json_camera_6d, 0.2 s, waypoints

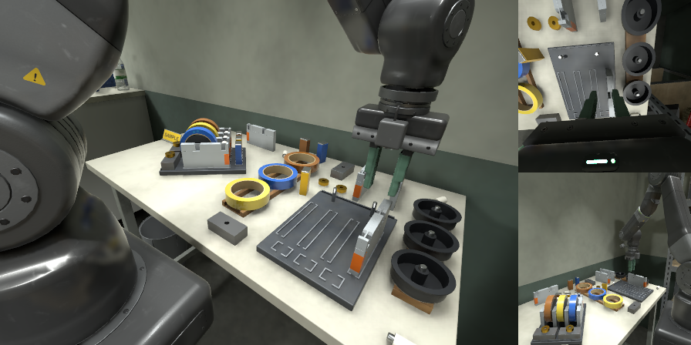R 202 19 398, -1 89 46, 77 30 -56, 28. Base. Camera 331, 1 -89 -46
{"arm": {"position": [0.202, 0.019, 0.398], "rotation": [0.633, -0.355, 0.687, 0.774, 0.298, -0.559], "gripper": 0.028}, "base": [0.000, 0.000, 0.000]}

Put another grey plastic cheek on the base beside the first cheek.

{"arm": {"position": [0.235, -0.014, 0.483], "rotation": [0.639, -0.344, 0.688, 0.769, 0.304, -0.562], "gripper": 0.036}, "base": [0.000, 0.000, 0.000]}
